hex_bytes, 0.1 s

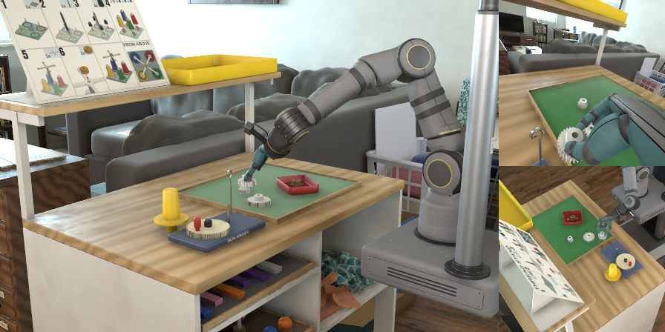R -4 423 1484, -55 83 9, 15 -1 99, 9, tips 13 25 104, 13 54 105, 6 38 52. Camera 533, 0 26 97, 100 1 0

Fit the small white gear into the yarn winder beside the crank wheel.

82C723822800800800FFF800800800800800800800800800
